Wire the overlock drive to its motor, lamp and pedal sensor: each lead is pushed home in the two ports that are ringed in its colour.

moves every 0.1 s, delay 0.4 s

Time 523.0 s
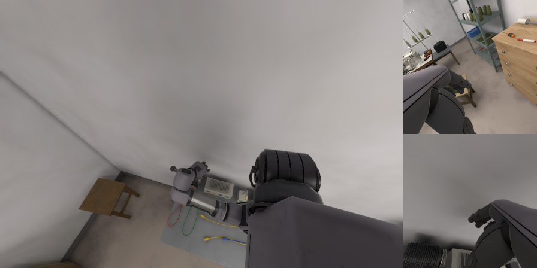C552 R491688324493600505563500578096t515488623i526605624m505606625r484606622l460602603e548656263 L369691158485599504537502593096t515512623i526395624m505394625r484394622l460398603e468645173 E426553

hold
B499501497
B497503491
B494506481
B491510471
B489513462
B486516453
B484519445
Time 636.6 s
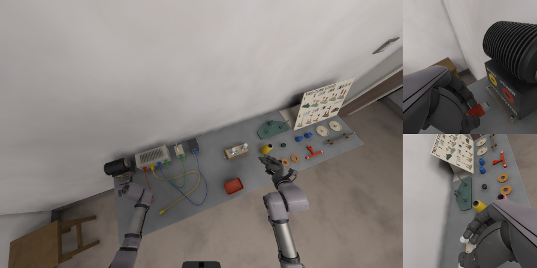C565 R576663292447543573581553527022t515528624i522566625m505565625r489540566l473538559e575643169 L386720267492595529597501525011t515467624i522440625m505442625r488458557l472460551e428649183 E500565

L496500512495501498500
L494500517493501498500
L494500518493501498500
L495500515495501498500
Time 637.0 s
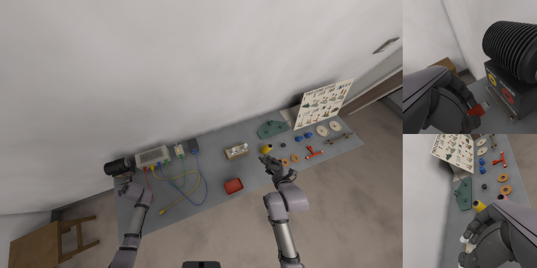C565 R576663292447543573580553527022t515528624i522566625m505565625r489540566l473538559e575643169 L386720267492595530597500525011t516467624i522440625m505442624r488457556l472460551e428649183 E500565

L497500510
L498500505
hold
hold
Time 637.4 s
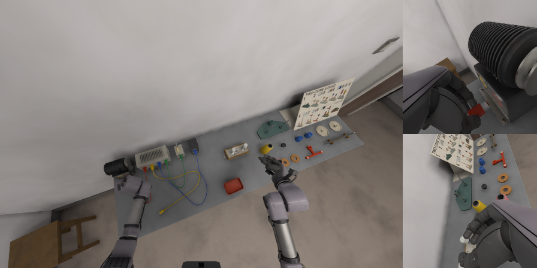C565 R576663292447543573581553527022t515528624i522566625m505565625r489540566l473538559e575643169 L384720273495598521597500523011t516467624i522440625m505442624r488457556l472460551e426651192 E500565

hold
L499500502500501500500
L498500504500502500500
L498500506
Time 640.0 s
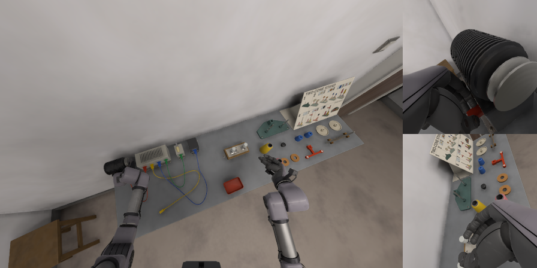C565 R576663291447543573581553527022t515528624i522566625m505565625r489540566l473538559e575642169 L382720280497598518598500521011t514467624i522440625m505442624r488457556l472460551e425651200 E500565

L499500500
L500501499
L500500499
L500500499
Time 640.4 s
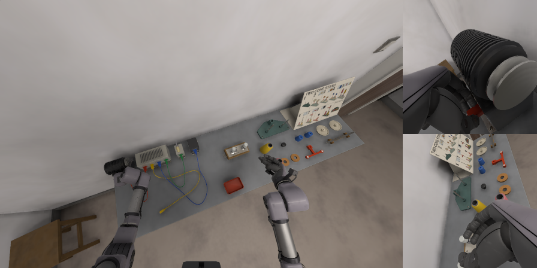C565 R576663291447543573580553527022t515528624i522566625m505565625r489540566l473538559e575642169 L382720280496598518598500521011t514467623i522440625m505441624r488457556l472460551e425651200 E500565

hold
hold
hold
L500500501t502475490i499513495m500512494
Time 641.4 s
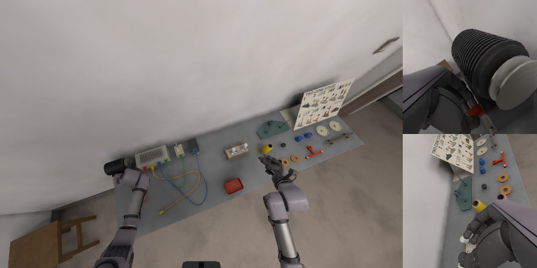C565 R576663292447543573581553527022t515528624i522566625m505565625r489540566l473538559e575643169 L382720280496598519598500521012t515468623i522439625m505441624r488457556l472460551e425651198 E500565

L502488493t500505500i501494500m500494500r500501503l500501502
L504482488502500501500m500494500r500501505l500501504
L506479483504500501500t500503501i500498501r500501506l500501505
L508481476506500502500r500501506l500501505
L509485473508500503500i500501500r500501505l500501504
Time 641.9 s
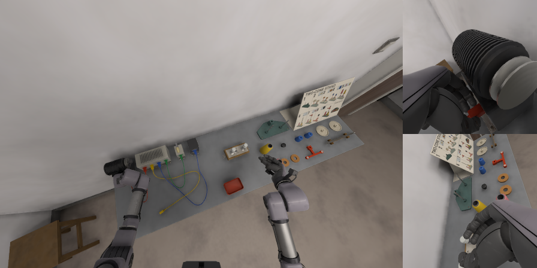C565 R576663292447543573581553527022t515528624i522566625m505565625r489540566l473538559e575643169 L382719279497598520598499521017t515469623i522437625m505439625r488457556l472460551e425651197 E500565

L509489477508499503500r500501504l500501503
L506493485506499502500l500501502
L502497494503500501500
L501499498
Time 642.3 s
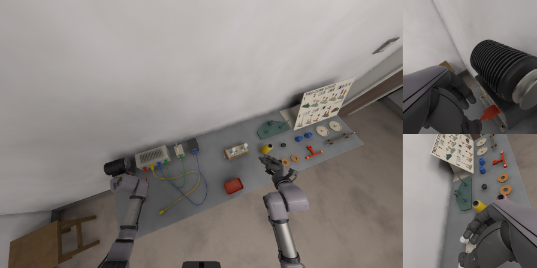C565 R576663292447543573580553527022t515528624i522566625m505565625r489540566l473538559e575643169 L384711272495597525598500521026t515474624i522432626m505433625r488459562l473461556e424649186 E500565

hold
hold
hold
hold
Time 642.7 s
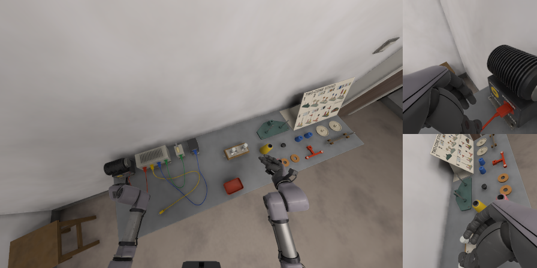C565 R576663292447543573580553527022t515528624i522566625m505565625r489540566l473538559e575643169 L387707266491594533598501521026t515474624i522433625m505433625r489460566l473462559e426646176 E500565

B499500497
B496500489
B492501477
B487502464
B482503452
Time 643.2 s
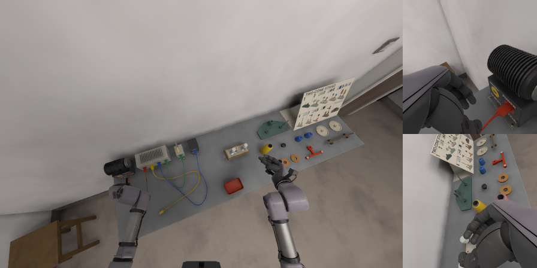C565 R576663292447543573581553527022t515528624i522566625m505565625r489540566l473538559e575643169 L387707266492594533598501521026t515474624i522433625m505433625r489460566l473463559e426646176 E500565

B479503443
B476504434
B474504428
L499500499 B473505424
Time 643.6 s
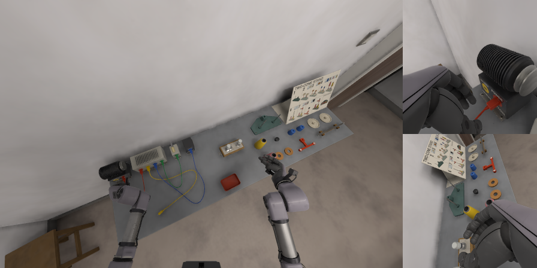C565 R576663292447543573580553527022t515528624i522566625m505565625r489540566l473538559e576643171 L387707266491594533598501521026t515474624i522433625m505433625r489460566l473463559e427646175 E500565

B472505421
B471505420
B472505424
B474505427
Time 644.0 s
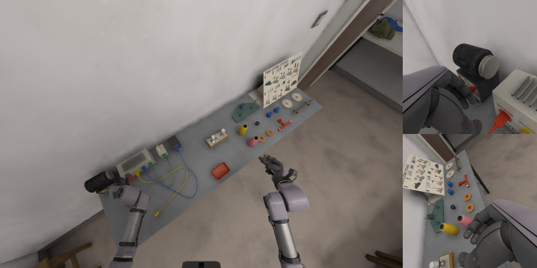C565 R576663292447543573580553527022t515528624i522566625m505565625r489540566l473538559e576642172 L387707266491594533598502521026t515474624i522433625m505433625r489460566l473463559e427646175 E500565

B477504434
B480504443
B482503452
B486502463
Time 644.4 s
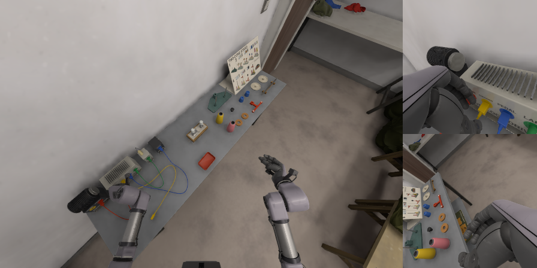C565 R576663292447543573580553527022t515528624i522566625m505565625r489540566l473538559e577642172 L387707266491594533598502521026t515474624i522433625m505433625r489460566l473463559e427646175 E500565

B491501476
B496500488
hold
hold
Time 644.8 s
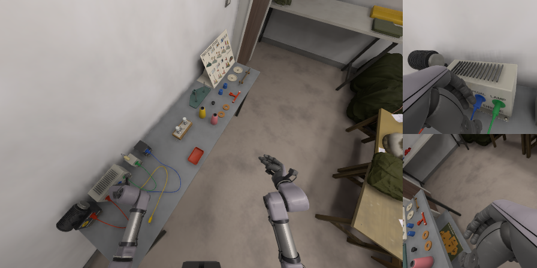C565 R576663292447543573580553527022t515528624i522566625m505565625r489540566l473538559e576642171 L387707265491594533598502521026t515474624i522433625m505433625r489460566l473463559e427646176 E500565

hold
hold
hold
L501500497497504499500t500501500i500499500m500499500
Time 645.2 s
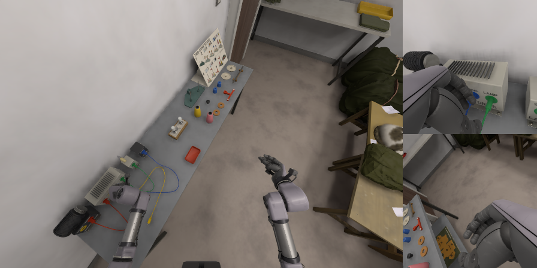C565 R576663292447543573580553527022t515528624i522566625m505565625r489540566l473538559e575643169 L387707266492594533598501521026t515474624i522433625m505433625r489460566l473463559e426646176 E500565

L503500494492508497500
L505499490487513495500i500499500
L507499487484517493500
L507500484481520492500
L508500483480522491500
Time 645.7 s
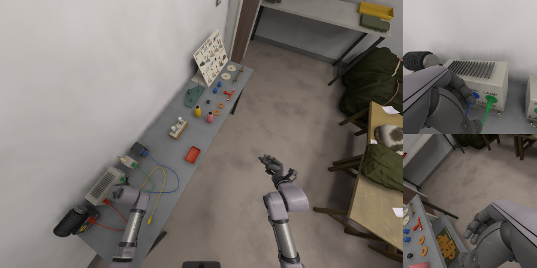C565 R576663292447543573581553527022t515528624i522566625m505565625r489540566l473538559e575643169 L387707265493595531598501519026t515474624i522433625m505433625r489460566l473463559e426646175 E500565

L509500484480523491500
L509501484481523491500
L510501484482524490500
L510501484482525489500
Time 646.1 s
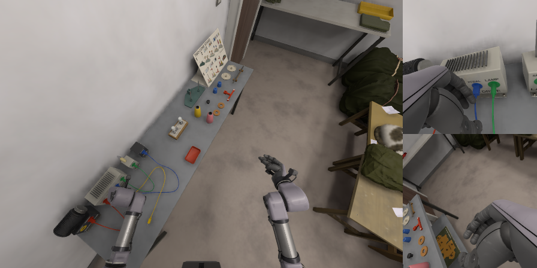C565 R576663292447543573580553527022t515528624i522566625m505565625r489540566l473538559e575643169 L390708259506599510600494497028t515475624i522432625m505432625r489460566l473463559e421644173 E500565

L509501484483525489500
L509501485486525489500
L509502485487526488500
L509502485487526487500
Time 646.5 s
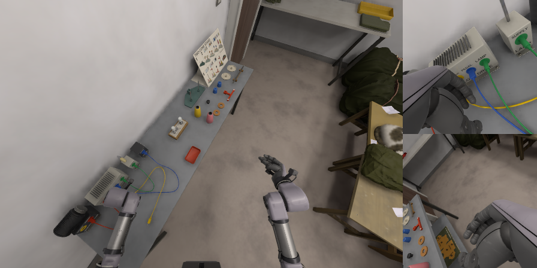C565 R576663292447543573580553527022t515528624i522566625m505565625r489540566l473538559e575643169 L394708251517596478592476468028t515475624i522432625m505432625r489460566l473463559e415642172 E500565

L509501486489526486500
L510501486490526486500
L509502486491526486500
L509502488492527485500
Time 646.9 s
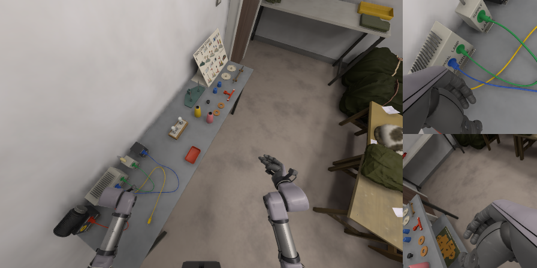C565 R576663292447543573580553527022t515528624i522566625m505565625r489540566l473538559e575643169 L398708243518585451569453445028t515475624i522432625m505432625r489460566l473463559e410640172 E500565

L508501489494527485500
L508501489495526484500
L509501489496526484500
L508500490497526484500
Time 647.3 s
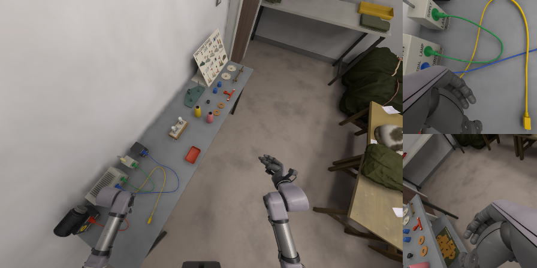C565 R576663292447543573580553527022t515528624i522566625m505565625r489540566l473538559e575643169 L402708236511573432533433433028t515475624i522432625m505432625r489460566l473463559e406638173 E500565

L508500491498526483500
L507501492499526482500
L507502493501525482500
L507503493502525482500
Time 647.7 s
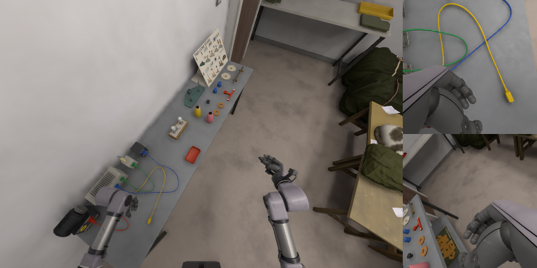C565 R576663292447543573580553527022t515528624i522566625m505565625r489540566l473538559e575643169 L405708231498566425491425434028t515475624i522432625m505432625r489460566l473463559e403637173 E500565

L507504493503525482500
L508505495504525481500
L508506496505524481500
L508507496506523481500
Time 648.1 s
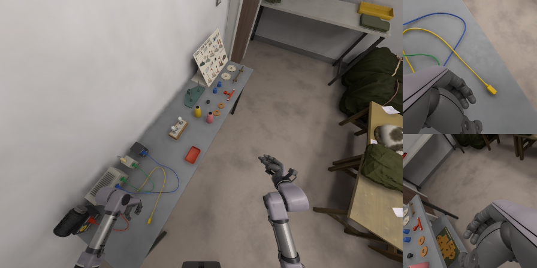C565 R576663292447543573581553527022t515528624i522566625m505565625r489540566l473538559e575643169 L408709227486567427449432447028t515475624i522432625m505432625r489460566l473463559e401636174 E500565

L509508496507523480500
L509509498507522480500
L508510498508522480500
L508510498509522480500
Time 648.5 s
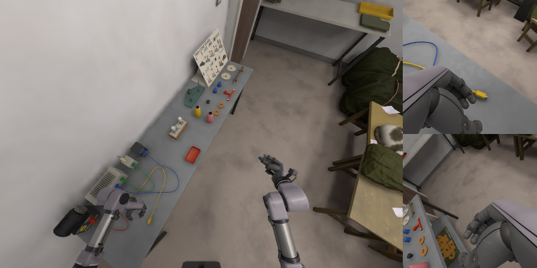C565 R576663292447543573581553527022t515528624i522566625m505565625r489540566l473538559e575643169 L411711225481575437417453469028t515475624i522432625m505432625r489460566l473463559e401636175 E500565

L507509499508520481500
L507509499507518483500
L505507500505513488500
L503505499504509492500
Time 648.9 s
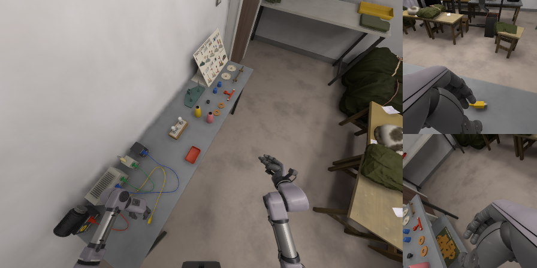C565 R576663292447543573581553527022t515528624i522566625m505565625r489540566l473538559e575643169 L415715225486586452402482497028t515475624i522432625m505432625r489460566l473463559e402638177 E500565

L501502500502505496500
L500500500
hold
hold
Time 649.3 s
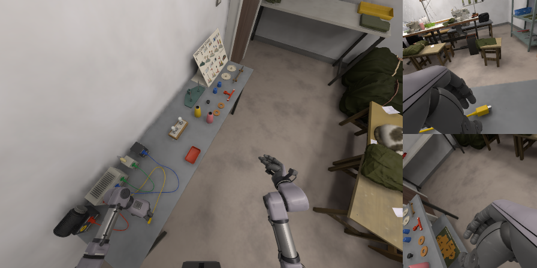C565 R576663292447543573581553527022t515528624i522566625m505565625r489540566l473538559e575643169 L418719225497593463403505522028t515475624i522432625m505432625r489460566l473463559e404640180 E500565

L505505494
L509511489
L512517488
L509519490
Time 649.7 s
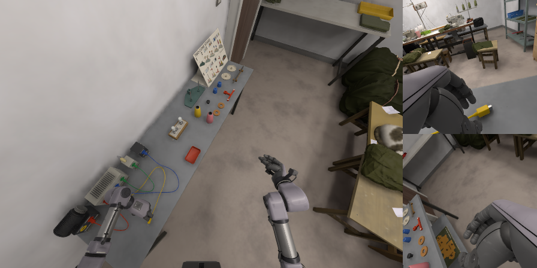C565 R576663292447543573581553527022t515528624i522566625m505565625r489540566l473538559e575643169 L418720225499594465404508526028t515475624i522432625m505432625r489460566l473463559e405641181 E500565

L505518495
L501516498
L500509500
hold
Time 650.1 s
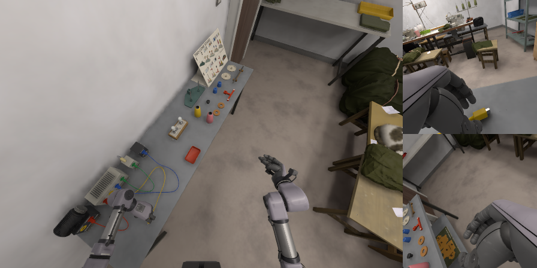C565 R576663292447543573581553527022t515528624i522566625m505565625r489540566l473538559e575643169 L421724221499594465404509526028t515475624i522432625m505432625r489460566l473463559e409642179 E500565

hold
Lt499499500i500501500m500501500
Lt499496500i500504500m500504500
hold
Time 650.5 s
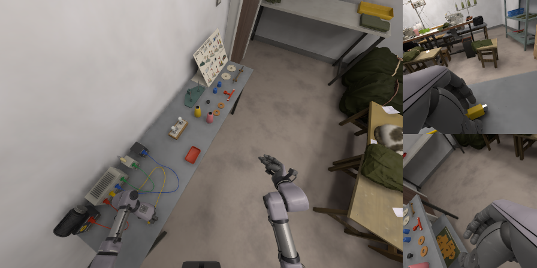C565 R576663292447543573581553527022t515528624i522566625m505565625r489540566l473538559e575643169 L423730220499594465404508526027t516474624i522432625m505432625r489460566l473463559e413644181 E500565

Lt499496500i500504500m500504500
Lt499496500i500504500m500504500
Lt499496500i500504500
Lt500496500i500505500m500504500
Lt500495500i500505500m500504500
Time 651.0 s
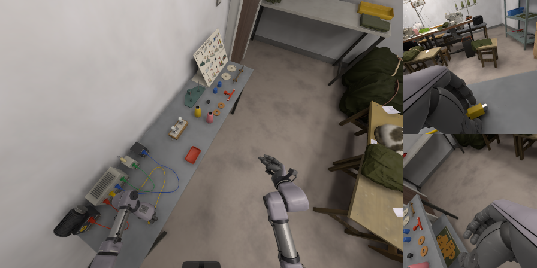C565 R576663292447543573580553527022t515528624i522566625m505565625r489540566l473538559e575643169 L422730220498594465404508526023t516472624i522435625m505435625r489460566l473463559e413644181 E500565

Lt500495500i500505500
L499501500500499500500t500498500i500505500m500504501
Lt500501500i500500499m500504501
Li500500499m500504500
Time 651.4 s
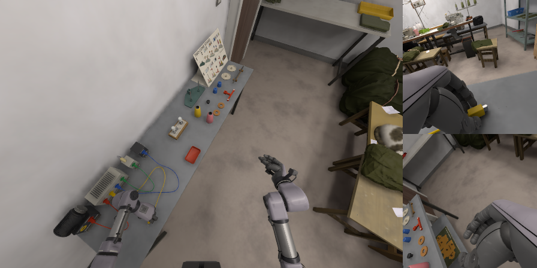C565 R576663292447543573580553527022t515528624i522566625m505565625r489540566l473538559e575643169 L423730220499594465404508526015t515468624i522439625m505437625r489460566l473463559e413644181 E500565

Lm500505500
Lm500506499
Lm500505500
Lm500503500
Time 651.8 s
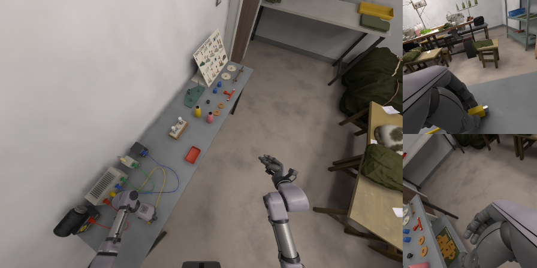C565 R576663292447543573580553527022t515528624i522566625m505565625r489540566l473538559e575643169 L423730220500594465404509526011t515467625i521442626m505440625r489460566l473463559e413644181 E500565

Lt501484495i500506498m500506497r500500499l500500499
Lt503471488i499513495m500512494r500500497l500500498
Lt504462481i499518492m500517490l500500497
Lt504465482r500500497
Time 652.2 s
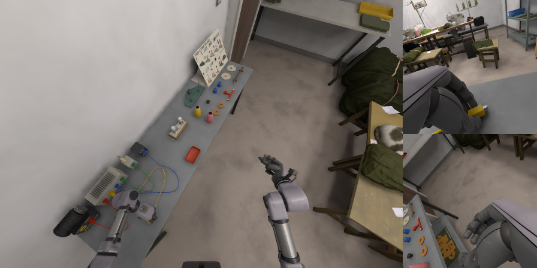C565 R576663292447543573581553527022t515528624i522566625m505565625r489540566l473538559e575643169 L423730220500594465404509526011t515468625i521442625m505443625r489460566l473463559e413644181 E500565

Lt505466483r500500497l500500498
Ll500500498
Lr500500497l500500498
hold
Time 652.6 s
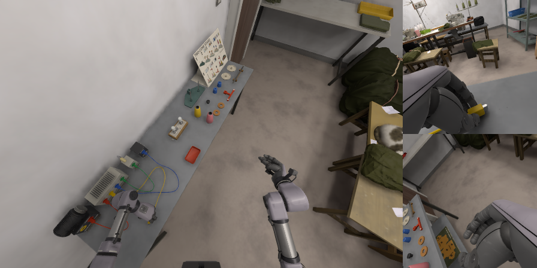C565 R576663292447543573581553527022t515528624i522566625m505565625r489540566l473538559e575643169 L423730220500594465404509526006t515464624i521442625m505443625r489460563l473463557e413644181 E500565

Lr500499497l500499498
hold
hold
Lr500499498l500499498
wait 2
